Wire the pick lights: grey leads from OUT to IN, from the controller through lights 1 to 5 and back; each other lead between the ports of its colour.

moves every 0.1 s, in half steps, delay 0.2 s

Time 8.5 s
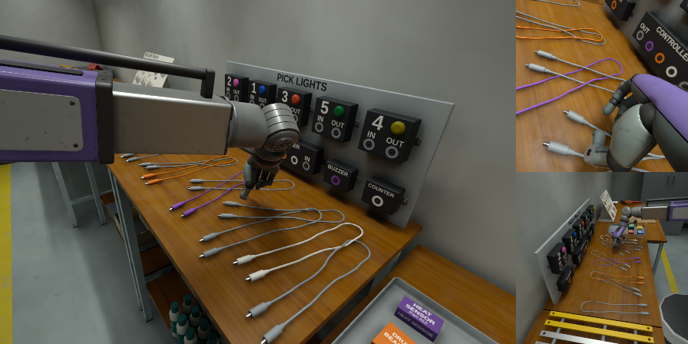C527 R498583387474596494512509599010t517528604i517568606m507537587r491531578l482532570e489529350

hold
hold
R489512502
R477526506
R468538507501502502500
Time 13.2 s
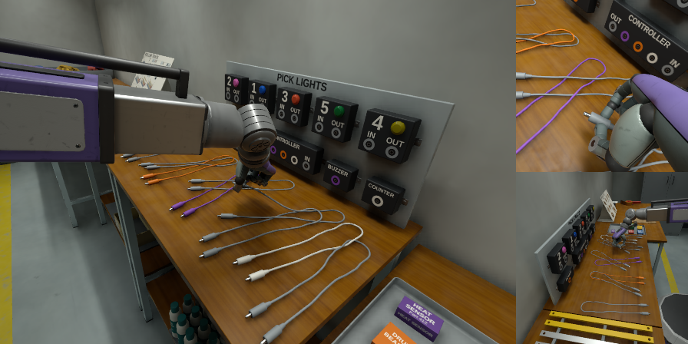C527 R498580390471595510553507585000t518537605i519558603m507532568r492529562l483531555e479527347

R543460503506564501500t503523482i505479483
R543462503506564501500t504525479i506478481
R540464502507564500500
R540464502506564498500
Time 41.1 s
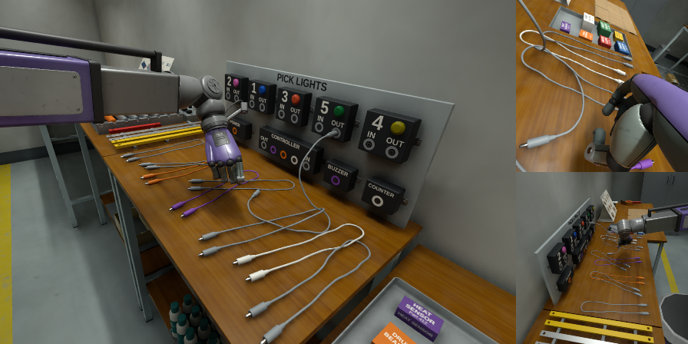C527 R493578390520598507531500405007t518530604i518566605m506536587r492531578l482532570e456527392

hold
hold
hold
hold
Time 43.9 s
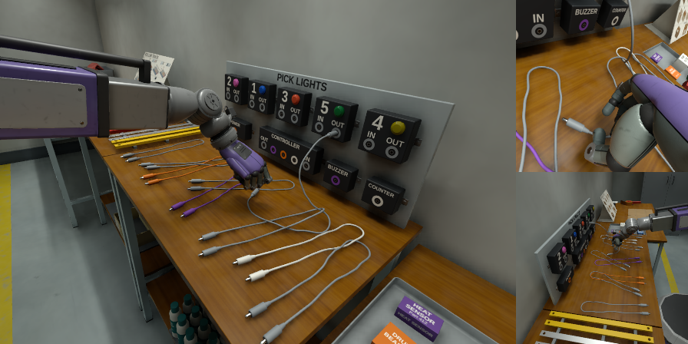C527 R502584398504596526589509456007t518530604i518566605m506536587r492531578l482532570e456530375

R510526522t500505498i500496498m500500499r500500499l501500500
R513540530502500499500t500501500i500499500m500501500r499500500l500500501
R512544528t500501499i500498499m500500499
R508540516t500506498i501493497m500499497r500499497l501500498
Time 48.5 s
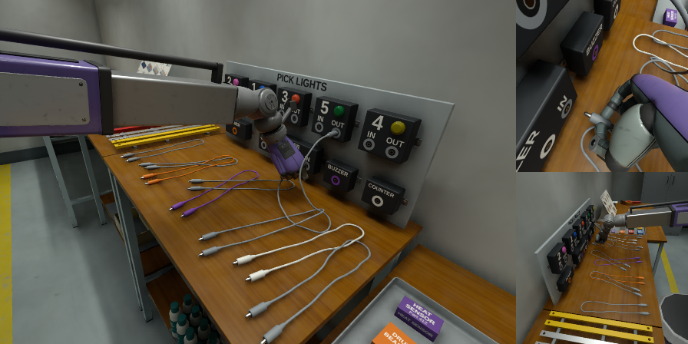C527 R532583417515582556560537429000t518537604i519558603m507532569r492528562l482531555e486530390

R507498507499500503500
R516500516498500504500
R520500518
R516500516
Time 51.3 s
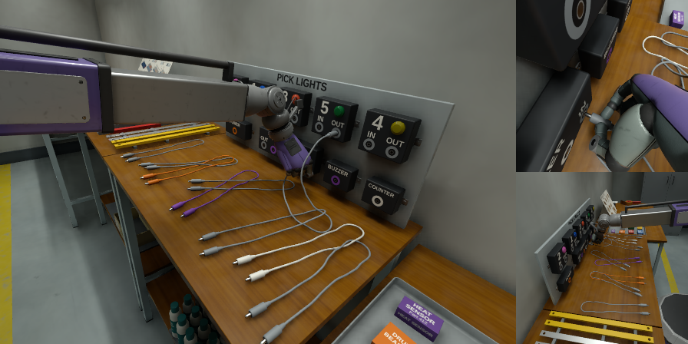C527 R536583421514583555559538428000t518538605i519557603m507532569r492528564l483531556e491530395

R501498502t503519485i503484489l501500500
Rt503522483i504482487m500501501l500500502
Rt504524481i505480485r500501500
Rt504526478i505478482
Rt505527477i506478481l501500501
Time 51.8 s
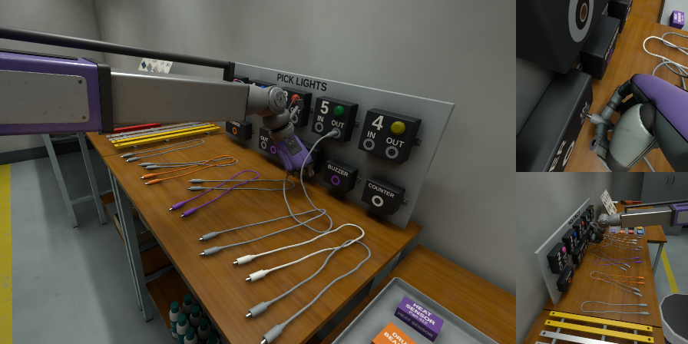C527 R536583421514582555559538428000t517538604i519557603m507532569r492528563l482531555e491530395

hold
R502496499l501500501
hold
R504496499
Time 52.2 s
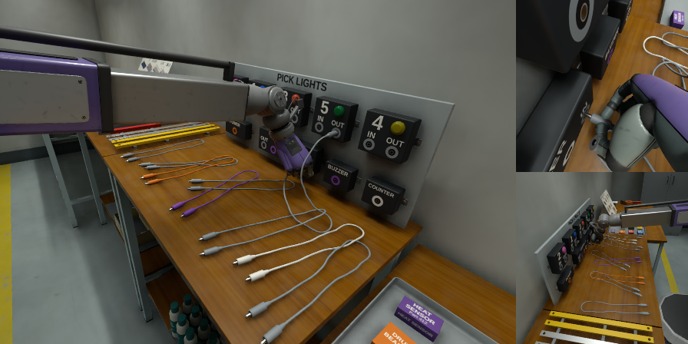C527 R536583422514582555559538428000t517538605i519557603m507532569r492529563l483531556e491530395

hold
R506496501
R503496501
R503496501
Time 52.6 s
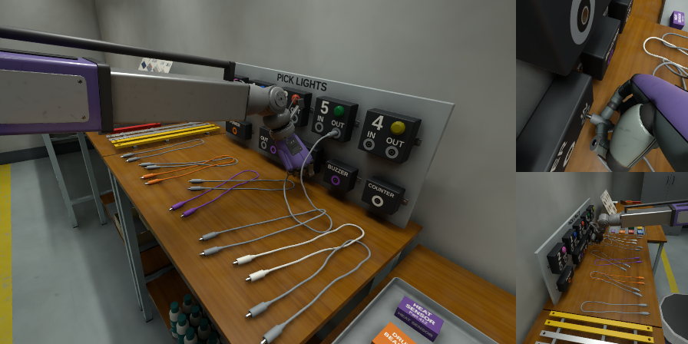C527 R537583421514583555559538428000t517538605i519557603m507532569r492529563l483531556e492529396

hold
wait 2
R504496502
R507496503
R508494504
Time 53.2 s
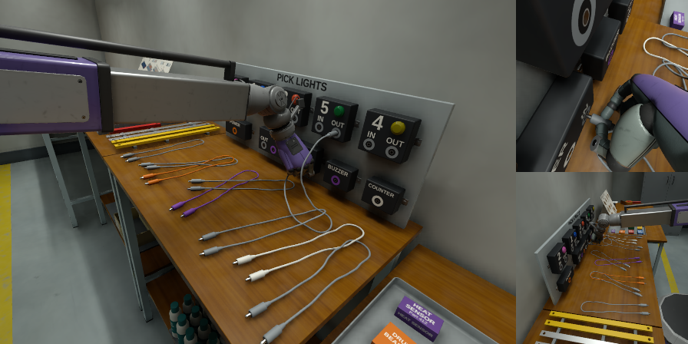C527 R537583421514583555559538428000t517538605i519557603m507532569r492529563l483531556e492529396

R509496506
R507496507
R507498507
R507498507
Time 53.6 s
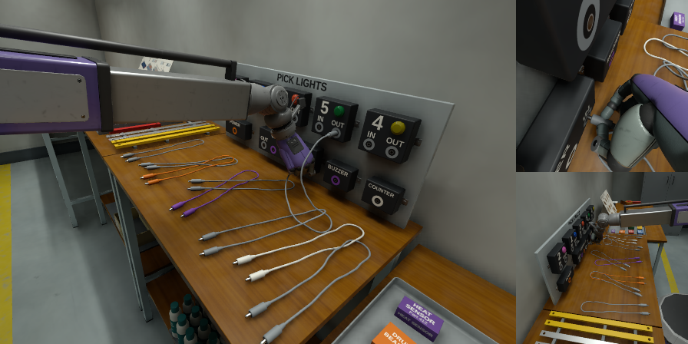C527 R538582422514583555559538428000t515538605i519557603m507532569r492529563l483531556e493529396

hold
R506498506500498500500
hold
hold
hold
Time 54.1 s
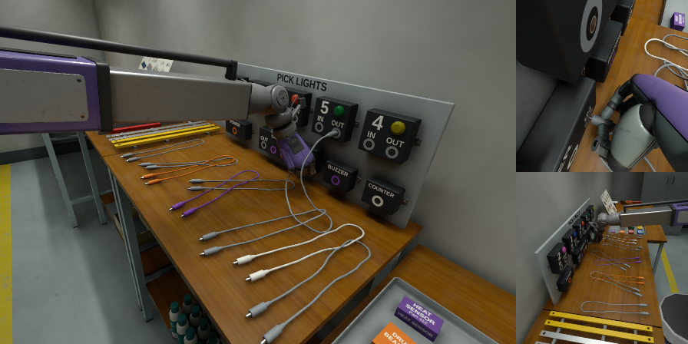C527 R538582422514583555559538429000t515538605i519558603m507532569r492529563l483531556e493529396

hold
Rt508527476i506478482
R504498507
R506498508
R508500512
R510500515
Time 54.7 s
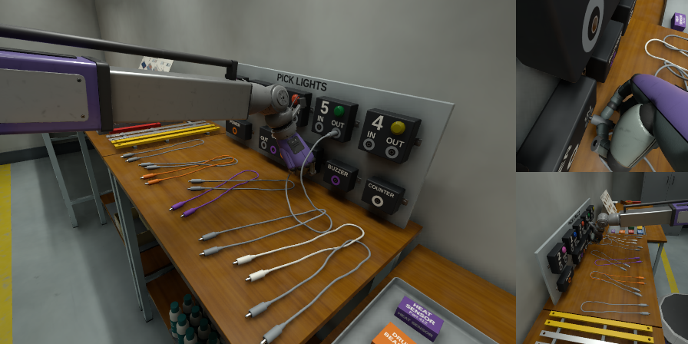C527 R538582422513583555559538429000t516538605i519558603m507532569r492529563l483531556e493529396

R511500517t506526478i506477480
hold
hold
hold
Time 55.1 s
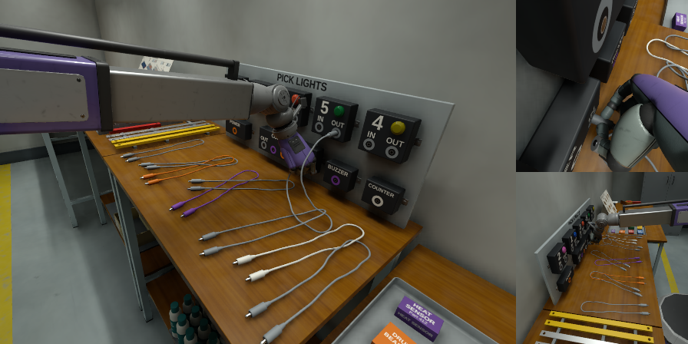C527 R539582423514583555559538428000t516538604i519558603m507532569r492529563l483531556e494529397

R502498503
R499498498
R497498495
R497496495
hold
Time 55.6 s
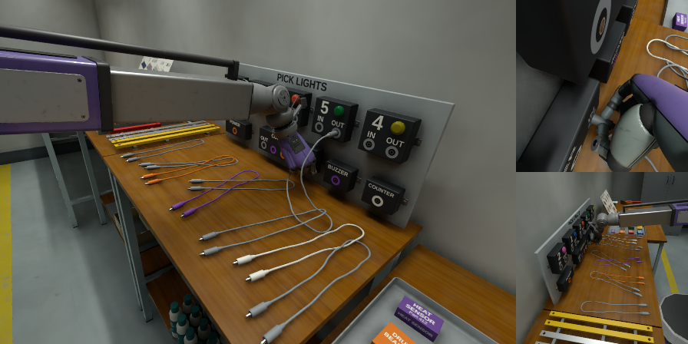C527 R538582423513583555559538429000t516538605i519557603m507532569r492529563l483531556e493529397

Rt504524480i505479483
Rt505526477i506478480
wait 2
R499498498
R501498502t504521484i505482486
Rt501508495i501493496r500500499
Rt500499500i500501500r500501500l499500500
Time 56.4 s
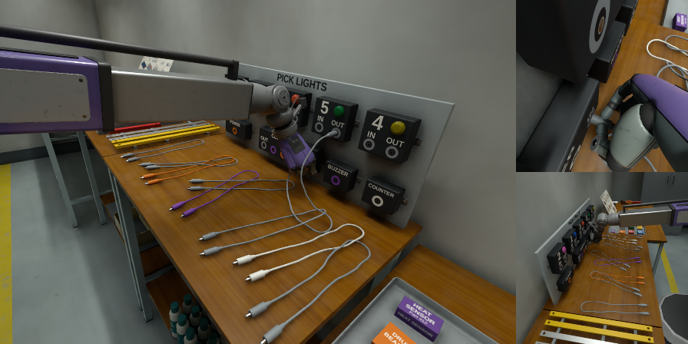C527 R538582423513583555559538429000t517538605i519557603m507532569r492529563l483531556e494529397

Rr499500500l499500500
Rt501499500i500501500r499500500l501500500
Rr500499500l501500500
Rt501497500i500502501r501500500
Rt500493499i499506501m500500504r500500503l500500502
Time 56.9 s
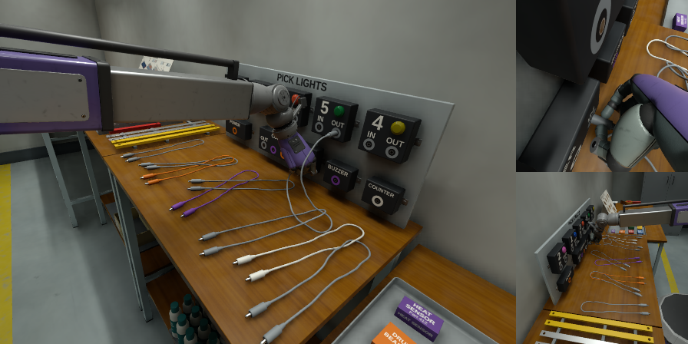C527 R538582423513583555559538429000t517536605i519560603m507532570r492529564l482531556e494529397

Rt501493500i499507502m500501507r499501507l500500508
Rt501496499i499506501m500502509r499500505l500500506
Ri500501501m500502509r499502510l500501509
Ri500499500l500501505
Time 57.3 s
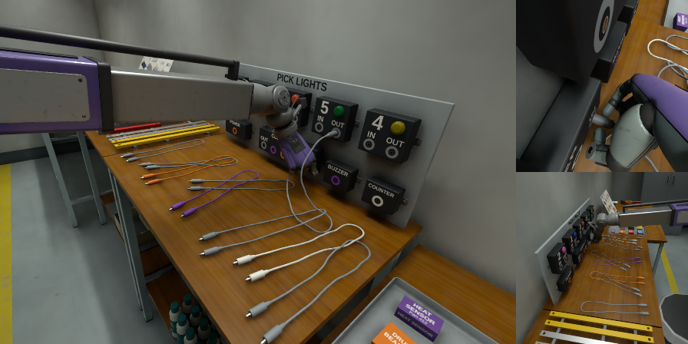C527 R539582423513583555559538429006t517529605i518566605m507533576r492529570l482530561e494529397

R497496495t500501500r500502506
R487490485m499501503l500501502
R475484471m499501503r500500502l500501504
R458474451l500501504
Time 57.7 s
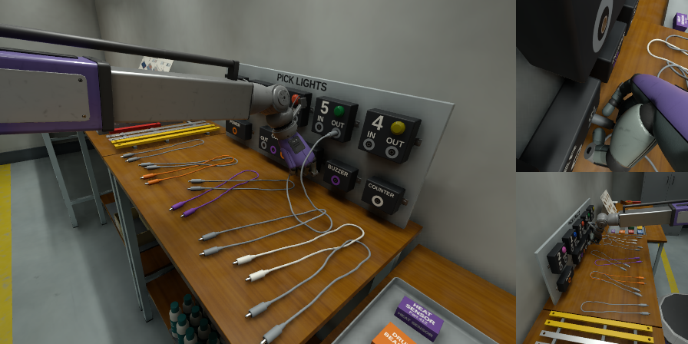C527 R538582422513583555559538429005t518530604i518566605m507535582r492531577l482531567e493529396

R445464436m500501503
R430450422500498500500m500501503
R424442416498492501500
R435450428496472501500
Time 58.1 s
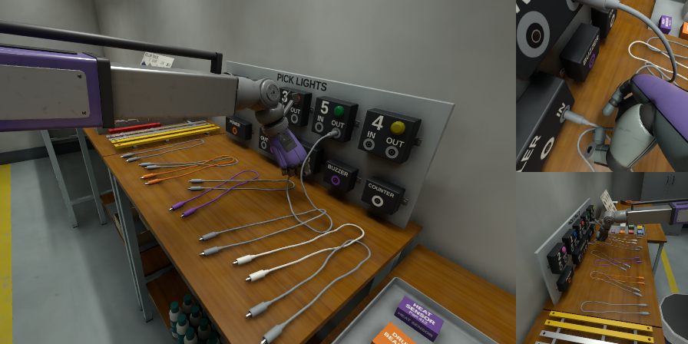C527 R528576411513582555560538429005t518530604i518566605m506536585r491531579l482532570e483523385

R452464450493450497500
R462478465492436498500
R463484474492434496500
R462488480492432496500
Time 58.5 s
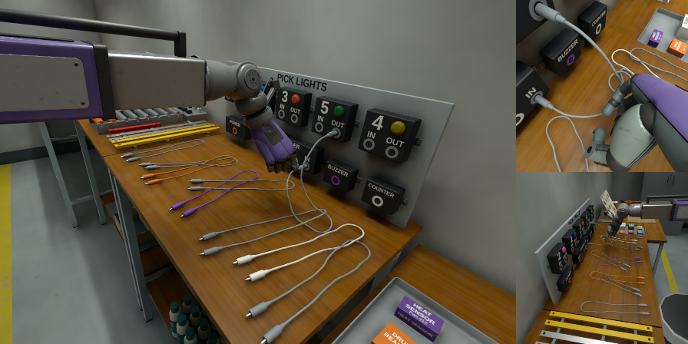C527 R517568401499585553577535446006t518530604i518566605m506536586r491531579l482532570e474517370

R462494487494432494500
R463500491494432494500
R462504494494434494500
R462506497496434493500
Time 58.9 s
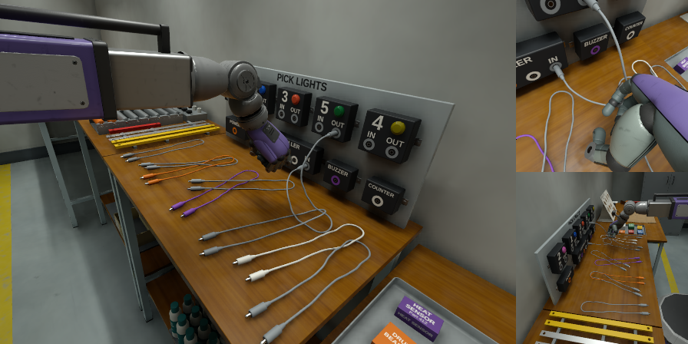C527 R509567397480587545594530484006t518530604i518566605m506536586r491531579l482532570e471516362

R464508500496434493500
R465510502497432492500
R466512504497432492500
R467512505499434491500
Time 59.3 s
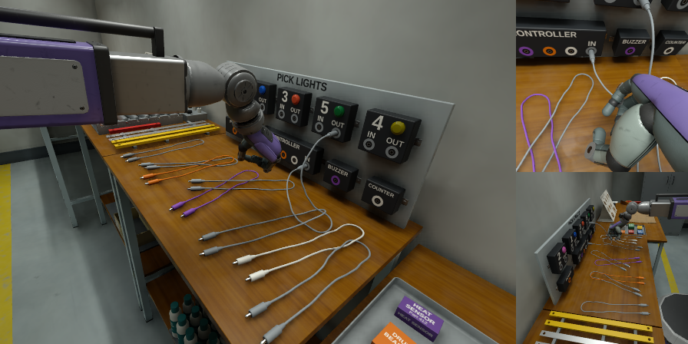C527 R501569397468590530593525525006t518530604i518566605m506536586r491531579l482532570e471517358

R468514507499434491500
R468514507501434490500
R467516508502432492500
R467516508504434492500
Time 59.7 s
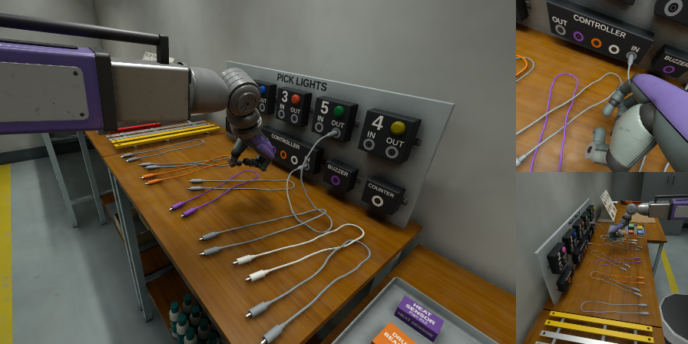C527 R495572398464592513575520563006t518530604i518566605m506536586r491531579l482532570e473520357

R466516511504434492500
R463518510504434492500
R463518510504434492500
R462518511506436494500
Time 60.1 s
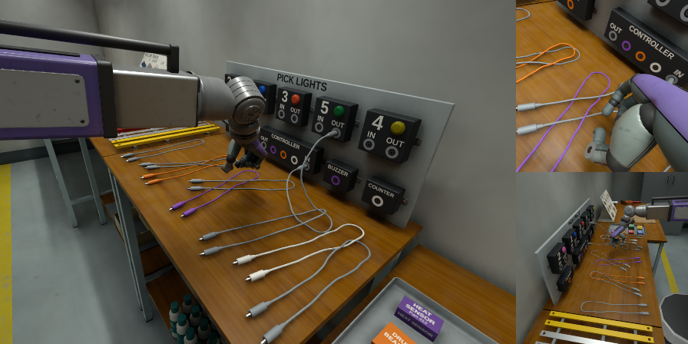C527 R488576400467594500542515590006t518530604i518566605m506536586r491531579l482532570e476523359

R460518512507436496500
R462520511505444497500
R462518509505452497500
R462518509503468498500
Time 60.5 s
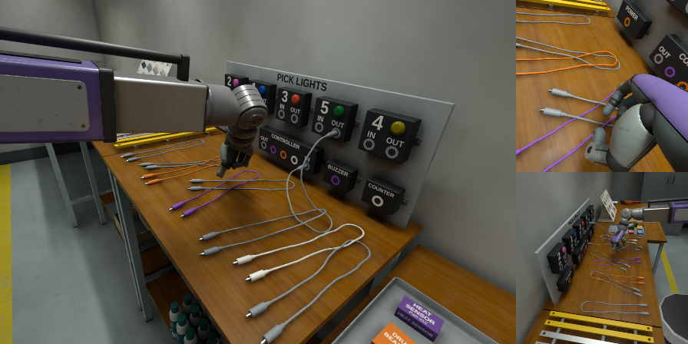C527 R481580402473596490502511599006t518530604i518566605m506536586r491531579l482532570e478527364

R462518509503480498500
R475512505
R488504501
hold
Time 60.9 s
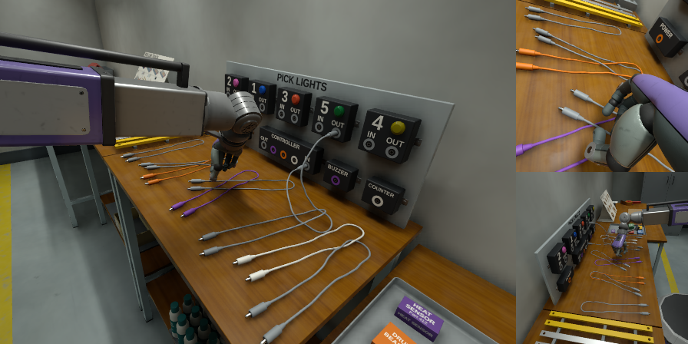C527 R475583404476596488486509599006t518530604i518566605m506536586r491531579l482532570e474530367

hold
B502504500
B507515500
B513527500
R497500507498500501500 B515531500
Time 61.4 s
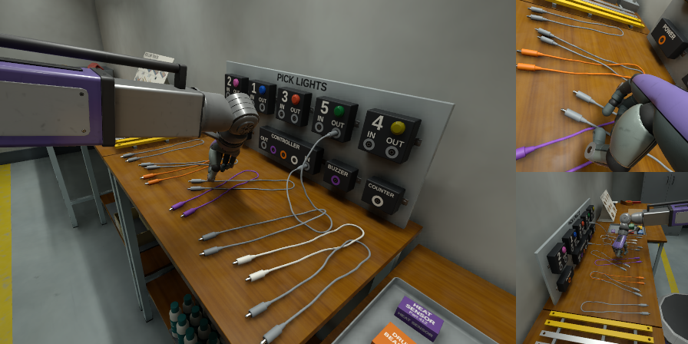C527 R474583404476596488486508599006t518530604i518566605m506536586r491531579l482532570e473530370

R498500504 B512525500
B506512500
hold
hold
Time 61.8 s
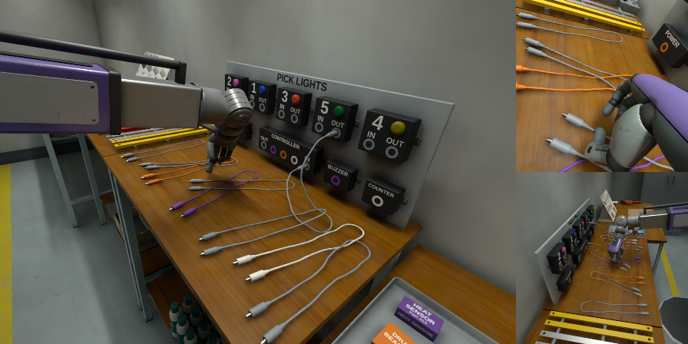C527 R470584418475596487486509599006t518530604i518566605m506536586r491531579l482532570e471530381

hold
hold
hold
hold
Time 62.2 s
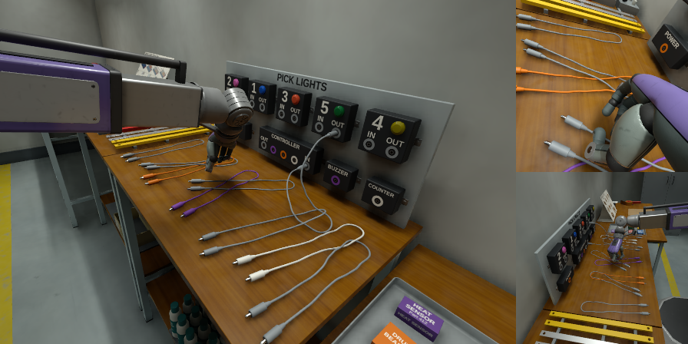C527 R471583417475596488486509599006t518530604i518566605m506536586r491531579l482532570e471530380

R498500497
R486510497i500499499
R473522499t500504498i501495498m500500499r500500498l501500499
R464532500500502500500t500501500i500498500m500501500r500500499l500500501
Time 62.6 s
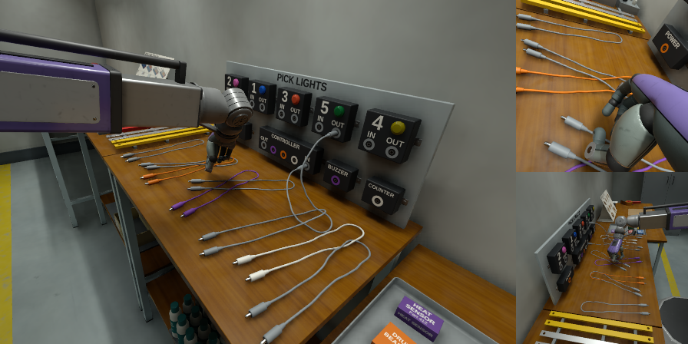C527 R470584417475596488486509599006t518530604i518566605m506536586r491531579l482532570e470530380

R463538499t500503499i500497499m500501500
R472536497t501507497i501493497m500499497r500499496l501500498
R483532497502500499500t500499500i500499500m500500501r499500500l500500501
R493526497t500498501i500502501r500500501
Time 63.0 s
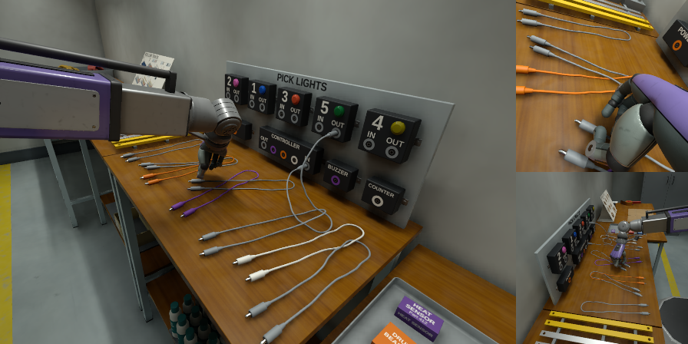C527 R463591417475596488487509599000t518534603i519561604m506536586r491531578l482532570e464536380

R499524496r500500501
R501520494
R502516492
R500510493
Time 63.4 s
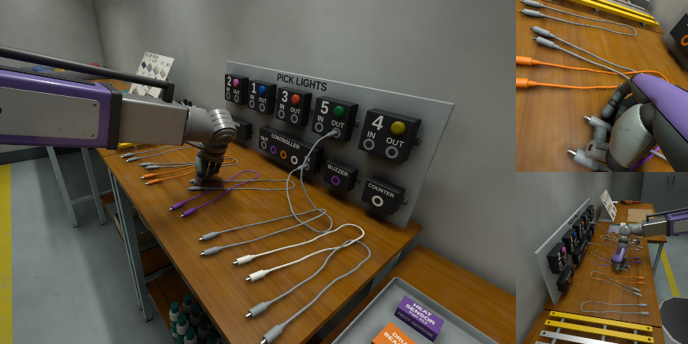C527 R463596416476596488487509599002t518533603i519563604m506536587r491531578l482532570e463540379

hold
Rt500503500i500498501
Rt500505500i500497501
hold
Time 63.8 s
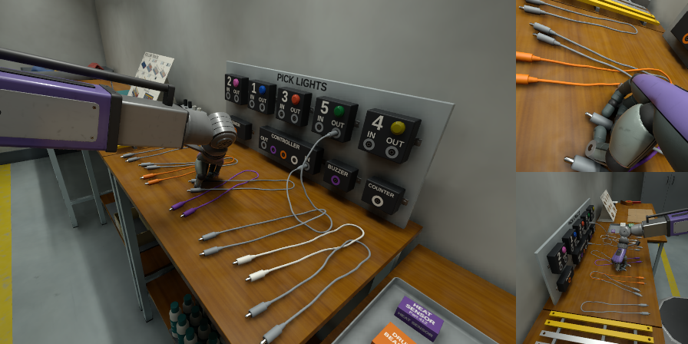C527 R463597416476596489487508599001t518533604i519562603m506536587r491531578l482532570e463541379

Rt499502500i499502502
Rt500509495i501492496m500499498r500500498l501500499
Rt502518488i503484489m500498496r500499496l502500497
Rt504525482i506478482m500498496l502499496
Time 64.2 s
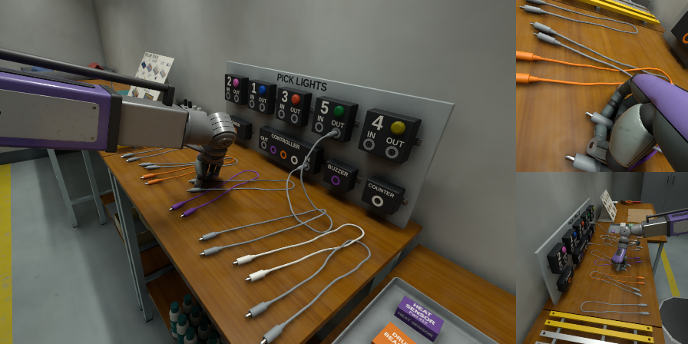C527 R463597416476596489487508599000t518536603i519560602m506536587r491531578l482532570e463541379

Rt504523484i505479484m500498496r500499496l502499496
R501502497t504525483i505479484m500498496r500499496l502499496
Rm500498496r500499496l501499496
Rm500499496r500499496l501499496
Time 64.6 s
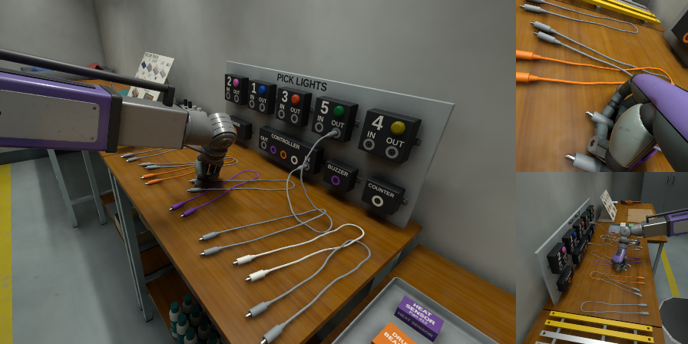C527 R463597416476596489487509599000t518537603i519558601m506534582r492530574l483531565e463541379

Rt503524482m500499496r500499496l501500496
Ri505478483m500499496r500499496
Rm500499496r500499496
Rm500499496r500499496l500500498
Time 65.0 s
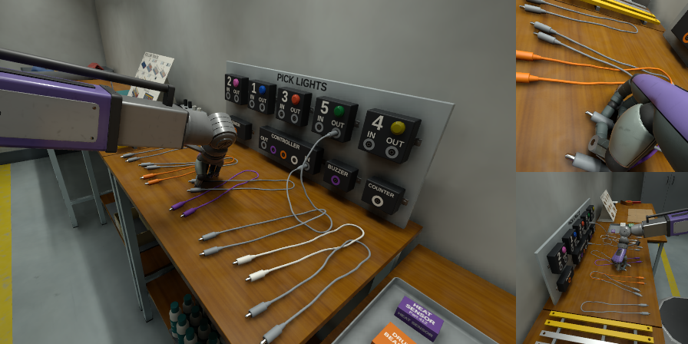C527 R463597415476596489487508599000t518538603i519558602m506532577r492529570l484530560e463541379

hold
Rm500500497r500500496l500501499
R499502498
R500486500
R500468500500502500500m500501498r500500497l500501500
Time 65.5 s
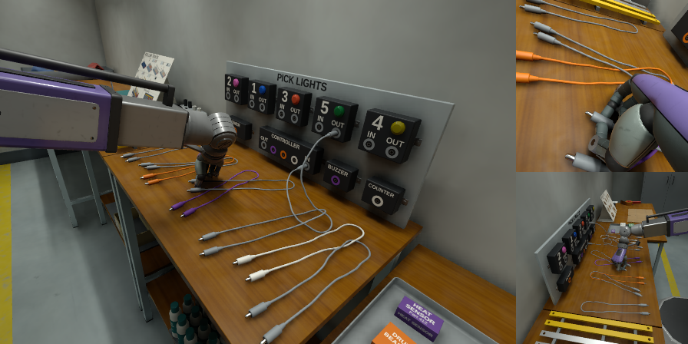C527 R463597415476596489487508599000t518538603i519558602m507532572r492528566l483531557e463541379

R503450505501516502500t504523482i505479484
R504442509501532502500t503519485i504483487m500500497r500500497l500500499
R506438520502548503500t502515489i503486491r500500496l500500498
R506440527503556505500t502513492i503488493r500500497
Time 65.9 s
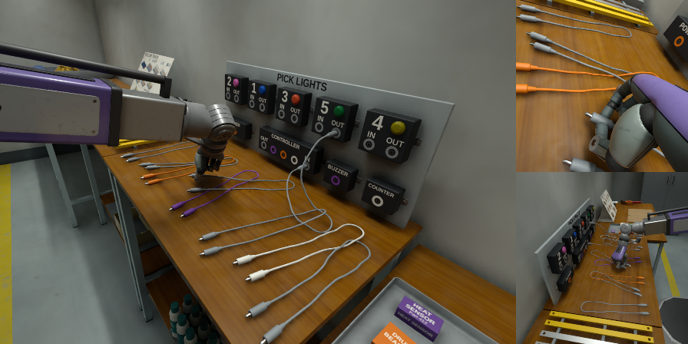C527 R463589417474596491497508600000t518538604i519558603m507532570r492528564l483531556e462535378

R507442532503562505500t502515489i503486490l501500500
R508448533503564505500t503518487i504483488m500500501r500501500l501500501
R509450535505564504500t503521484i505481485l501500502
R509454535507564503500t503523482i505480483
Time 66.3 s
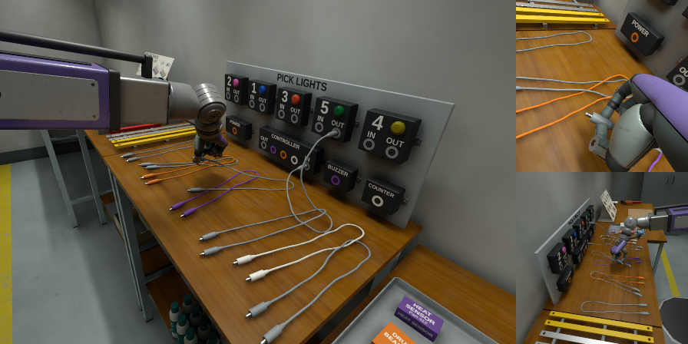C527 R465578423470595504535508593000t518537604i519558603m507532569r492528563l483531555e455526377

R507458536506564501500t504525480i506478481
R507460536506566501500
R509462538506566501500
R507462536507566500500
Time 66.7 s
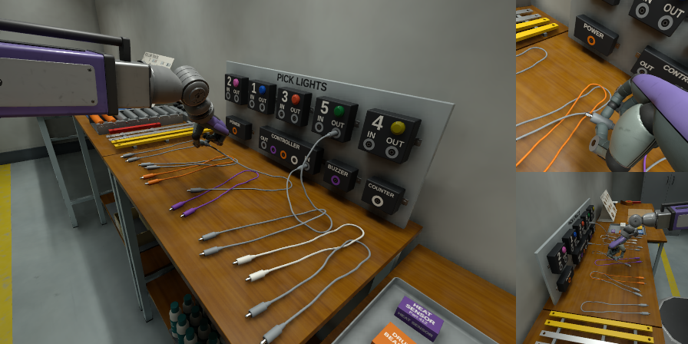C527 R466570431473594519571506571000t517537604i519558603m507532569r492529564l483531556e445520381

R507462536507566500500
R507462536507566500500
R509464538506564498500
R510464539506566498500
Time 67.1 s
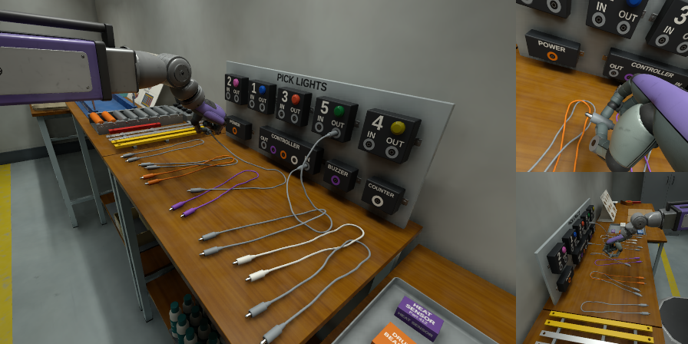C527 R468563439484593533594504534000t517538604i519557603m507532569r492529564l483531556e436515389

R514466542506566498500
R516468542506566498500
R522470543505566497500
R525472544505566497500
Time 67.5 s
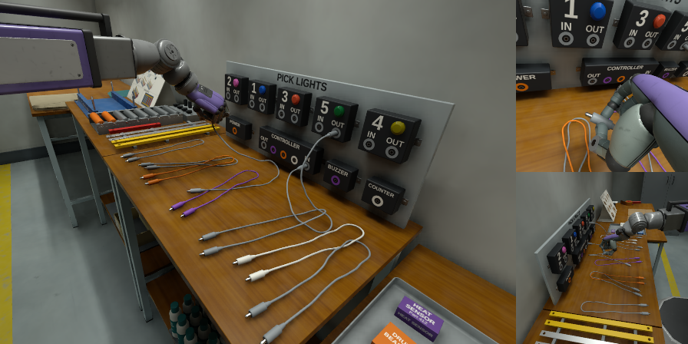C527 R471557447501592540600503492000t517538604i519557603m507532569r492529564l483531556e430511404

R529478546504564495500
R532482548504564495500
R537486548504560495500
R540492545504556495500
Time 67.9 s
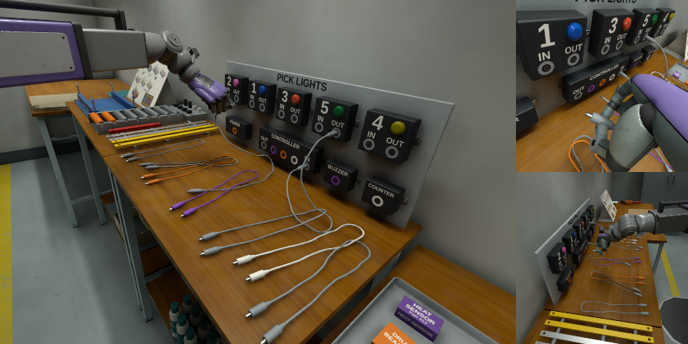C527 R477552456520590538587501451000t517538604i519557603m507532569r492529564l483531556e430508425

R538496539502546496500
R535500534501536497500
R532502526502522499500
R529502521t504522484i505481486
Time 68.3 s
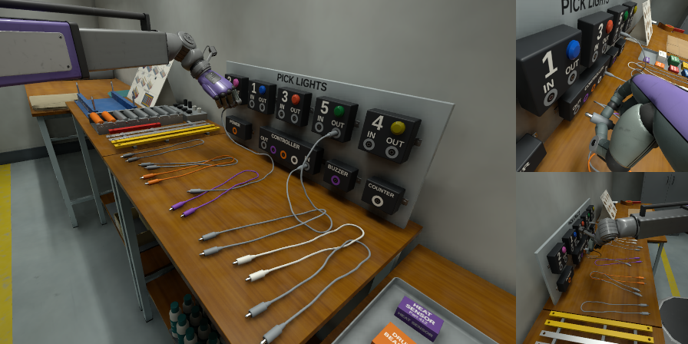C527 R485551464534589530567500426000t517538604i519557603m507532569r492529564l483531556e437509444

R519502511500502500500t503518487i503485489m500500499r499500498l500500499
Rt502513491i502488493
R501498497t502512492i502490494
Rr500500499l501500501
